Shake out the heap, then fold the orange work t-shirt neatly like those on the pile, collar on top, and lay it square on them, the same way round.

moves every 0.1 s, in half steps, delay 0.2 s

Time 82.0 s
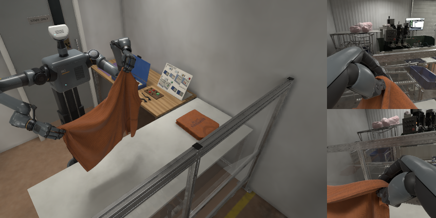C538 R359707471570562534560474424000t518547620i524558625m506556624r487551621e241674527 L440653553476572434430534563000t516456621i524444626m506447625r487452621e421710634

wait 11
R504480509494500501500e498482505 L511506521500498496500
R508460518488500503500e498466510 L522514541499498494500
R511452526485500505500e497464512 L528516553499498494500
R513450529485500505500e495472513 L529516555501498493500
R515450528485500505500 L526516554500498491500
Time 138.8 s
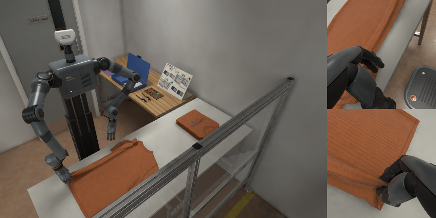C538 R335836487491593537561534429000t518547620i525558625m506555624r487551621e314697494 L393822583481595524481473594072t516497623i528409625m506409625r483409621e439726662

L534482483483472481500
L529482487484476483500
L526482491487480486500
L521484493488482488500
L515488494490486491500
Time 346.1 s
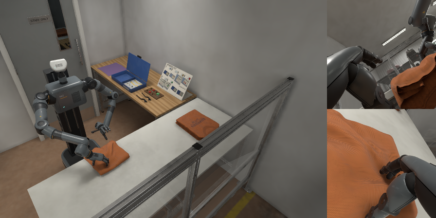C538 R380842525500600501598500521090t517494624i529601625m506600624r483596621e278774552 L375848609556526421485597521096t517516621i529392623m506391624r482393621e375814721

Lr498484487
Lt500506494i501495494m500493493
Lm500497497r499494495
hold
hold
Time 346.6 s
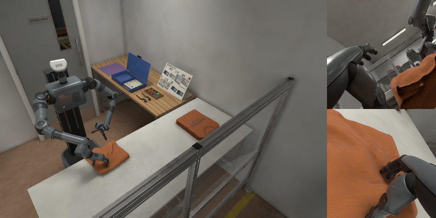C538 R380842525500600501598500521090t517494624i529601625m506600624r483596621e278774552 L375848609556526421485597521096t516536607i532371607m506370608r480371605e375814721

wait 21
L501502497
L507504486497498497500
L515506474491498495500
L520506467490498493500
L520506467490498493500
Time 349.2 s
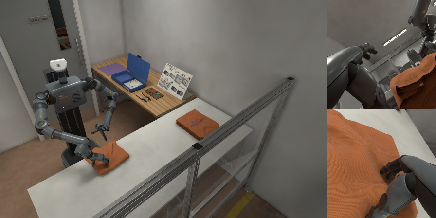C538 R380842525500600500598500521090t517494624i529601625m506600624r483596621e279774552 L376848607557523421486597519096t516536606i532370606m506369607r479369604e374815720

L519508470490498493500
L519508468490498493500
L519508468490498493500
L520508467490498493500
L519508468492498492500
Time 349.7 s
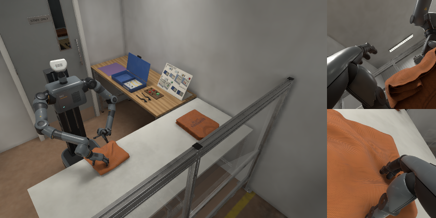C538 R380842525500600501598500521090t517494624i529601625m506600624r483596621e278774552 L382850597560511421493599508096t516536606i532370606m506369607r479369604e373820707

L518506470492498492500
L512504482
hold
hold
L500500500
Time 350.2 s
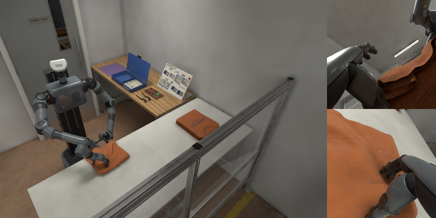C538 R380842525500600501598500521090t517494624i529601625m506600624r483596621e278774552 L385851592561503421498600503096t516536606i532370606m506369607r479369604e372822699

hold
hold
hold
L499500498
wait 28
L502500499
L509500490
L516500482
L519502479
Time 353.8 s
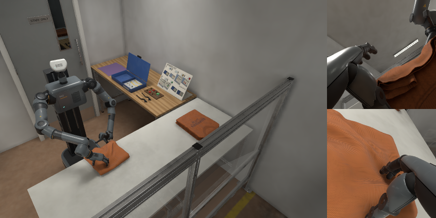C538 R380842525500600501598500521090t517494624i529601625m506600624r483596621e279774552 L386851591561504421498600503096t516536606i532370606m506369607r479369604e372822698

L519502479
L521500478
L521500478
L519500479
L518500477
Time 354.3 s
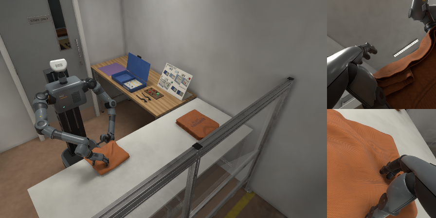C538 R380842525500600501598500521090t517494624i529601625m506600624r483596621e278774552 L391851586561504421498600503096t516536606i532370606m506369607r479369604e373822693

L519502479
L519500479
hold
L505500496
hold
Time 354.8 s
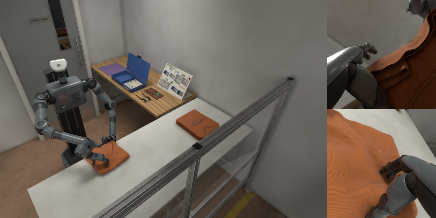C538 R380842525500600501598500521090t517494624i529601625m506600624r483596621e278774552 L396851580561504421498600503096t516536606i532370606m506369607r479369604e373822688

L500500500
hold
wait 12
L498500501497500499500t500498501i500502501m500501501r500502502
L497498503t500498502i500501501r501506505
L495498504t500491507i500505504m500503502
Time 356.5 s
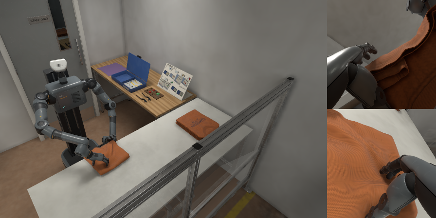C538 R380842525500600501598500521090t517494624i529601625m506600624r483596621e278774552 L396851580561504421498600503096t516536606i532370606m506369607r480369604e373822687

L496498506t500496503m500504504
Lt500497504i499509507m500509508r501505504
L497498503t500496504i499506505m500506506
L495498504i499509507m500507505r500504504
L495500504t500493503i499505504m500506504r501506505
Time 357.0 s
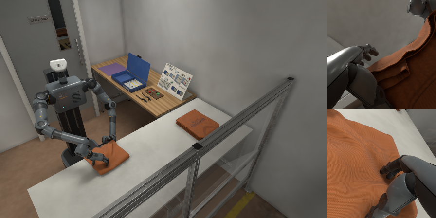C538 R380842525500600501598500521090t517494624i529601625m506600624r483596621e278774552 L395851581561503421498600502096t517530612i531378613m506376614r480377610e373822689

L496500506t500490505i500504503m500506504
L494498507i499505503m500507505r501508505
L494498507r501506504
L494498507i499507504m500507504r501508504
L494498507t500498501i499509505m500506503r501506503
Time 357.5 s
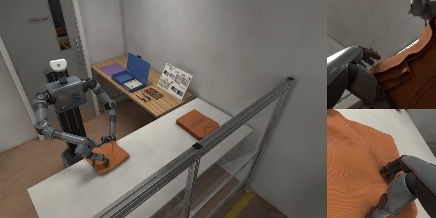C538 R380842525500600501598500521090t517494624i529601625m506600624r483596621e278774552 L393850583561503421498600502096t517519619i530386619m506385621r481386617e373822691

L492498508t500497501i499506503m500508502r501506502
L492498508i499505502r500505501
L494498507t500495502i499506501m500507500r501507500
L494498507t500491502i500503500m500506500
L494498507t500490502i500502499m500506500r501507500
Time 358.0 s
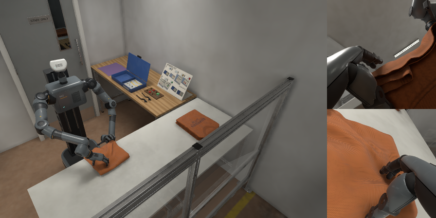C538 R380842525500600501598500521090t517494624i529601625m506600624r483596621e278774552 L392850585561503421498600502096t517514621i529399625m506395624r482395621e373822693

L494498507t500492502m500506501r500505500
L494498507t500492501i500502499m500506501r501506500
L493498505i499507499m500505500r500505500
L493498505t500493500m500507500r501505500
L494498507t499492500i499509500m500505500r501506500
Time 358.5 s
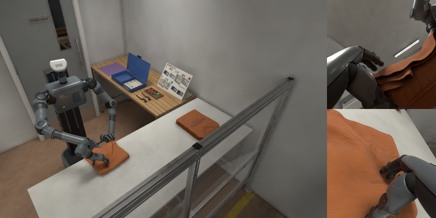C538 R380842525500600501598500521090t517494624i529601625m506600624r483596621e279774552 L390849587561503421498600502081t517502624i528404625m506405625r483405621e373822695

L494498507t499495500m500507500r501507500
L495496504t500492500i499505500
L499496503t500495500i500504500m500507500r501507500
L501498502t500491500i500505500
L498498501t500498500i500505500m500505500r500505500
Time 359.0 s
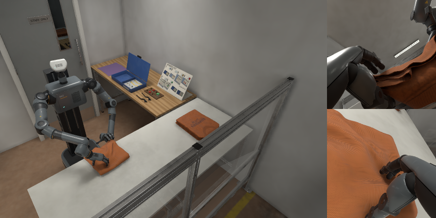C538 R380842525500600501598500521090t517494624i529601625m506600624r483596621e278774552 L388848588561503421498600502061t517492624i527415625m506414625r484414621e373822697

L498498501t500498500i500505500m500505500r500505500
Lt500498500
Li500502500
Lt500493499i500505499m500502499r500504500
Lt501480496i499512498m500507498r501506500
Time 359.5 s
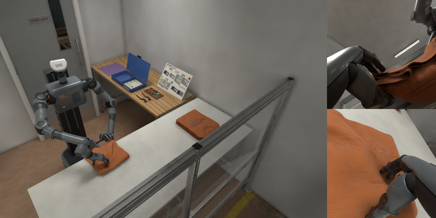C538 R380842525500600501598500521090t517494624i529601625m506600624r483596621e278774552 L388848588561503421498600502049t517487624i526421625m506421625r485421621e373822697

Lt502473493i499516497m500510498r501507500
Lt501483496i499511498m500508499r501507500
Lt500497500i500504500m500505500r501507500
Lt499506503i500500501m500503501r501507500
Lt499507503
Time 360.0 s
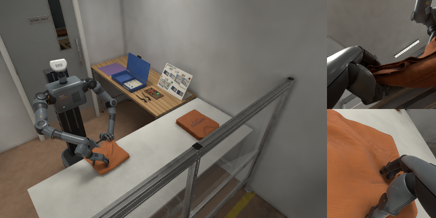C538 R380842525500600501598500521090t517494624i529601625m506600624r483596621e278774552 L388848588561503421498600502013t518463619i525436622m506431623r485430621e373822697

Lt499505502i500500501m500502501r500504500
Lt500504501m500502500r500503500
Lm500502500r500503500
Lr500503500
hold
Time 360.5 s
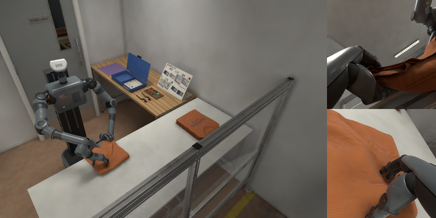C538 R380842525500600501598500521090t517494624i529601625m506600624r483596621e278774552 L388848588561503421498600502020t517471623i525436624m506434624r486438621e373822697

Lt500501500
Lt500502501
Li500499501
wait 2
Lt500499500i500501500r500501500
hold
L498498501m500501501
L496498506
L491498510i500501500r500501500
L490496511t500499500m500502500
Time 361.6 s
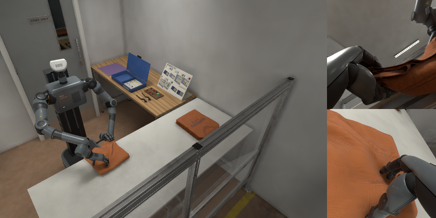C538 R380842525500600501598500521090t517494624i529601625m506600624r483596621e278774552 L388848588561503421498600502022t517474624i525436625m506435625r486441621e373822698

L491496510503500501500r500501500
L491496510i500501500r500501500
L491498510t499499500
L491498510i500501500r500501500
L492496508t500498500i500501500
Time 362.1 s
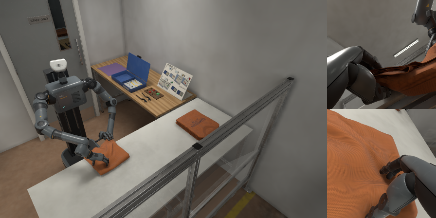C538 R380842525500600501598500521090t517494624i529601625m506600624r483596621e279774552 L385847591561504421498600503020t517473624i525437625m506437625r486442621e374821701

L495498504m500501500r500501500
Li500501500
Li500501500m500502500r500501500
Lt500499500r500501500
Li500501500r500501500
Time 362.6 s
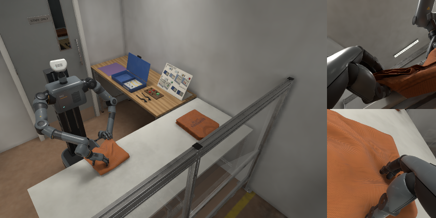C538 R380842525500600501598500521090t517494624i529601625m506600624r483596621e279774552 L384846593561504421498600503016t517471624i525438625m506438625r487444621e374821702

Li500502500r500501500
Lt500499500r500501500
Lt500498500m500501500r500501500
Lr500501500
Li500501500m500502500r500501500
Lr500501500
Lt500498500i500502500r500501500
Lm500501499r500502500
Lr500501500
Lt499500500i500499500m500499500r500497500
Li500497500m500497500r499492500
Lt500501500i500496500m500497500r499492500
Lr499493500
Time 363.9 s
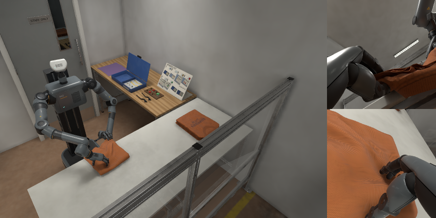C538 R380842525500600501598500521090t517494624i529601625m506600624r483596621e278774552 L384846593561504421498600503011t517468624i525441625m506441625r487446621e374821702

Lm500499500r500497500
Lt500493500i499507500m500505500r500505500
Lr500505500
Li499508500m500505500r500505500
Lt500493499i499508499m500506499r500505500
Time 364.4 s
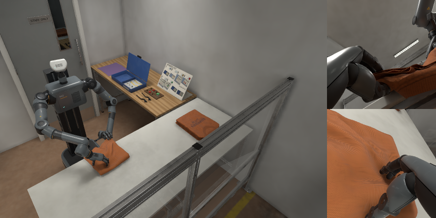C538 R380842525500600501598500521090t517494624i529601625m506600624r483596621e278774552 L384846593561504421498600503010t517467624i525440626m506440625r486440621e374821702

Lt500492499i499509498m500506499r500505500
Lt500496499i499509498m500506499r500505500
Li500504498m500507499r500506500
Lm500507499r500505500
Lm500507499r500504500
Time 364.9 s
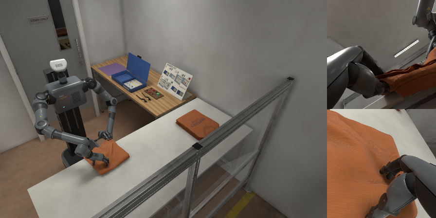C538 R380842525500600501598500521090t517494624i529601625m506600624r483596621e278774552 L384846593561504421498600503006t517466625i524445626m506444626r487447621e374821702

Lt501482495i499509497m500505497
Lt503468489i499516494m500508495
Lt505457481i498523489m500511493
Lt506457480
hold
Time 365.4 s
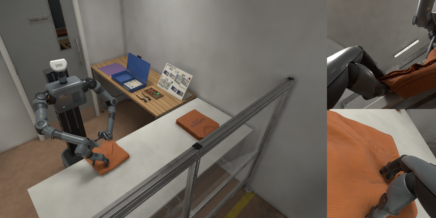C538 R380842525500600501598500521090t517494624i529601625m506600624r483596621e279774552 L384846593561504421498600503004t516468625i524448625m506447626r487452621e374821702

hold
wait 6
R500488500
R500474500t500499500i500501500m500501501r500501501
R502464499t500496499i500503499m500504500r500505501
R500464500t500494498i500504498m500506500r499506500
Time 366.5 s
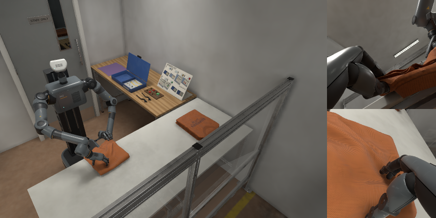C538 R380841525500600500598500521090t517494624i529601625m506600624r483596621e278773552 L384846593561504421498600503003t517467625i524448626m506447626r487452621e374821702

R500464500t500494498i500504498r499507500
R498464501500502500500m500503500r499507500
R482468508498512496500
R463472514499522492500r500502500
R452472519500528489500e407466477 L498498501
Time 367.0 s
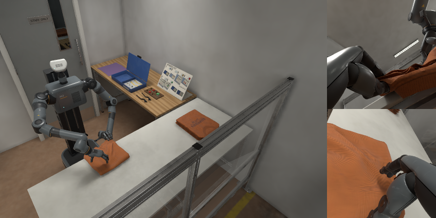C538 R380831525500600500598500519096t517488622i529602625m506606625r482606621e276769551 L384846593561504421498600503003t517467625i524448626m506447626r487452621e374821702

R451472522499528487500
R455472522499528487500
R456474524500528489500
R456472524500528489500
R455470522500528489500
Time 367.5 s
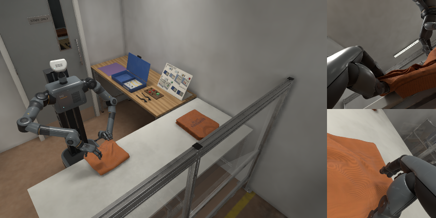C538 R367823530512599496599488492096t517487622i529602625m506607625r482607621e250761546 L384846593561504421498600503003t517467625i524448626m506447626r487452621e374821702

R455470522500528489500
R457472521500528489500
R457472521500528489500
R457474521499528487500
R456488530494524485500
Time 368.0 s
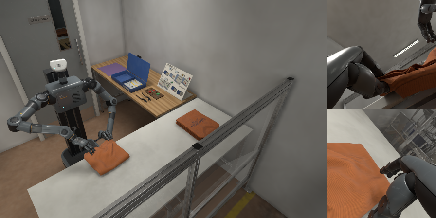C538 R355815536521597491592478467096t517487622i529602625m506607625r482607621e233762548 L384846593561504421498600503003t517467625i524448626m506447626r487452621e374821702

R454502540490520482500
R454510544487520481500e449528523
R457512545487518480500e458530523
R457512545487518480500e462530523
R457512545487518481500e467534523
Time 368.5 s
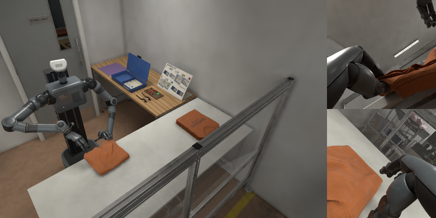C538 R345814545532592479580462453096t517487622i529602625m506607625r482607621e222767553 L384846593561504421498600503003t517467625i524448626m506447626r487452621e374821702

R457512545486518482500
R457512545486518482500
R457512545487518481500
R461510541488518483500
R476506526491510489500
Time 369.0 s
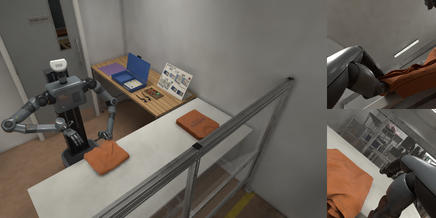C538 R332817558544581460561441447096t517487622i529602625m506607625r482607621e211779561 L384846593561504421498600503003t517467625i524448626m506447626r487452621e374821702

R491504510497504497500
hold
R502502499
hold
hold
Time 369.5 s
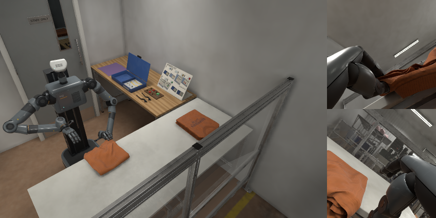C538 R329818561545577455555436446096t517487622i529602625m506607625r482607621e211783563 L384846593561504421498600503003t517467625i524448626m506447626r487452621e374821702

hold
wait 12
R500524504491500489500e503520507
R499548512480500480500e505544517
R499560518476500476500e509556520
R501560517478500475500
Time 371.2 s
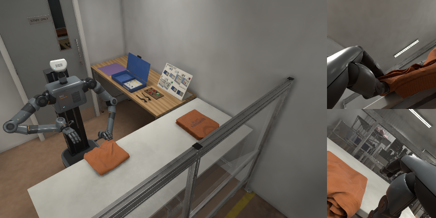C538 R329819561547574453553433448096t517487622i529602625m506607625r482607621e211785563 L384846593561504421498600503003t517467625i524448626m506447626r487452621e374821702

R501560517479500477500
R501562517477500477500
R501560517476498476500
R500560515479498477500
R502560514479500477500
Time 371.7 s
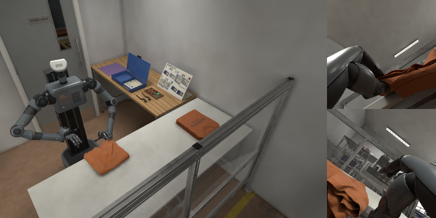C538 R330836566562548438534412467096t517487622i529602625m506607625r482607621e216803571 L384846593561504421498600503003t517467625i524448626m506447626r487452621e374821702

R502556514480500478500
R500534511485500487500
R502512504
hold
hold
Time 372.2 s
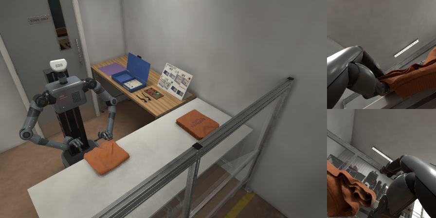C538 R330848569569525432518403483096t517487622i529602625m506607625r482607621e224813576 L384846593561504421498600503003t517467625i524448626m506447626r487452621e374821702

hold
hold
hold
hold
hold
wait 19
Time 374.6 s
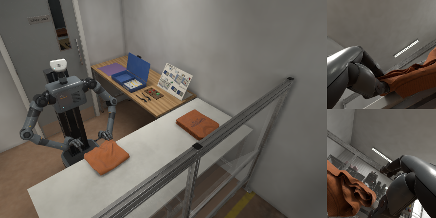C538 R330848569569525432518403482096t517487622i529604624m506607625r482607621e224813576 L384846593561504421498600503003t517467625i524448626m506447626r487452621e374821702

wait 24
Ri500503499
Rt500496499i501508497m500503499r500501499
Rt500488495i501512494m500510495r499506496
Rt500481488i502518488m500516489r499512492
Rt500481486i502517487m500517487r498520486
Ri502514488m500511491r498514489
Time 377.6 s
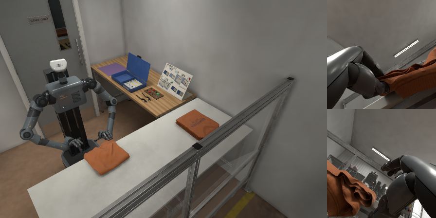C538 R330848569569525432518403482096t516480619i530612621m506613622r482610619e224813576 L384846593561504421498600503003t517467625i524448626m506447626r487452621e374821702

Ri501508492m500510492
Rt501498498r499506495
Rm500504497
R505502498499500498500
R523508488495500493500
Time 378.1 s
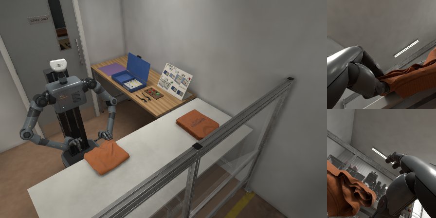C538 R330848569569525432518403482096t517464607i532629607m506631608r480629605e224813576 L384846593561504421498600503003t517467625i524448626m506447626r487452621e374821702

R539512479488500488500
R546514475485502487500
R548516475487502486500
R547516477487502486500
R544512476488502488500
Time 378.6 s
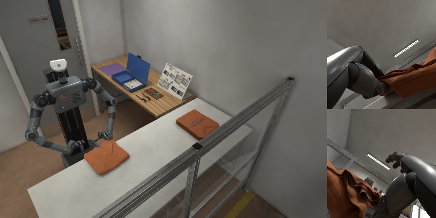C538 R340851563571512430508401492096t517464607i532630606m506631607r479631604e236818577 L384846593561504421498600503003t517467625i524448626m506447626r487452621e374821702

R535506476
R525502474
R521500473500500500500
R522502475
R522502475
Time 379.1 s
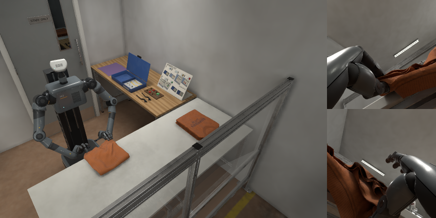C538 R349852557570504429502400497096t517464607i532630606m506631607r479631604e247821579 L384846593561504421498600503003t517467625i524448626m506447626r487452621e374821702

R522500475
R522500475
R522500475
R522500475
R518500477
